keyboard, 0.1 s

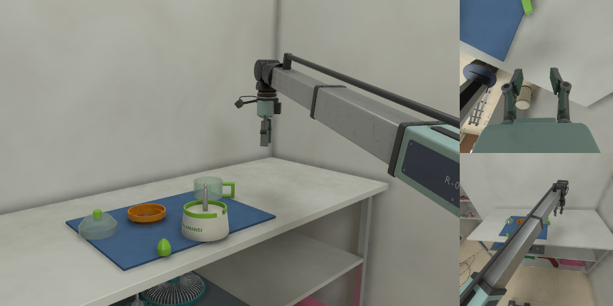R 121 237 1293, 1 100 0, 24 0 97, 52. Base. Camera 446, 0 21 98, 100 -1 0

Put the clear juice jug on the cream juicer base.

> a20 f14 w1 q3
